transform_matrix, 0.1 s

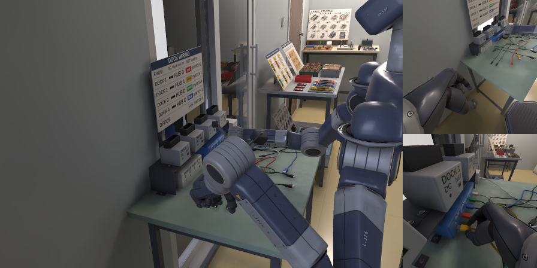R 678 -394 34, 60 -3 -80, -2 -100 2, 0, tips 11 37 123, 16 60 125, 6 45 63, -10 43 56, -22 42 51. L 363 301 273, -16 -34 -93, -91 42 0, 14, tips 15 -26 124, 16 -68 126, 6 -43 74, -10 -41 66, -21 -39 59. Base. Camera 119 891 714, 41 -83 -38, -90 -43 -6
right matrix: 0.801 -0.015 0.599 0.678 0.001 -1.000 -0.026 -0.394 0.599 0.021 -0.800 0.034; gripper: 0.000; thumb: 0.011 0.037 0.123; index: 0.016 0.060 0.125; middle: 0.006 0.045 0.063; ring: -0.010 0.043 0.056; little: -0.022 0.042 0.051
left matrix: -0.391 -0.907 -0.155 0.363 -0.841 0.420 -0.342 0.301 0.375 -0.003 -0.927 0.273; gripper: 0.014; thumb: 0.015 -0.026 0.124; index: 0.016 -0.068 0.126; middle: 0.006 -0.043 0.074; ring: -0.010 -0.041 0.066; little: -0.021 -0.039 0.059
base: 0.000 0.000 0.000

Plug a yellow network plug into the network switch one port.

right matrix: 0.800 -0.011 0.600 0.680 0.004 -1.000 -0.023 -0.393 0.600 0.021 -0.799 0.034; thumb: 0.017 0.062 0.112; index: 0.021 0.033 0.113; little: -0.021 0.041 0.051
left matrix: -0.391 -0.907 -0.155 0.364 -0.841 0.420 -0.341 0.301 0.375 -0.003 -0.927 0.273; thumb: 0.015 -0.027 0.124; index: 0.015 -0.068 0.126; ring: -0.010 -0.041 0.065
